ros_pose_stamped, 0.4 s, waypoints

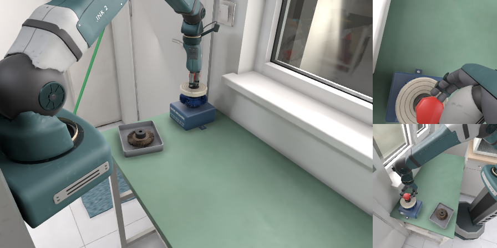R 699 106 206, 49 35 -80, -65 -46 -60, 57, tips 15 12 124, 21 84 125, 4 83 125. Camera -122 -455 625, 68 49 -55, 60 -80 3
pose: {position: {x: 0.6988, y: 0.1062, z: 0.2061}, orientation: {x: -0.843, y: 0.434, z: -0.146, w: 0.283}}
gripper: {position: 0.0566}
thumb: {thumb_x: 0.0152, thumb_y: 0.0121, thumb_z: 0.1241}
index: {index_x: 0.0215, index_y: 0.0844, index_z: 0.1253}
middle: {middle_x: 0.0040, middle_y: 0.0830, middle_z: 0.1254}

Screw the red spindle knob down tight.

pose: {position: {x: 0.7012, y: 0.1067, z: 0.2062}, orientation: {x: -0.948, y: 0.003, z: -0.001, w: 0.318}}
gripper: {position: 0.0573}
thumb: {thumb_x: 0.0151, thumb_y: 0.0099, thumb_z: 0.1239}
index: {index_x: 0.0215, index_y: 0.0830, index_z: 0.1252}
middle: {middle_x: 0.0037, middle_y: 0.0833, middle_z: 0.1255}
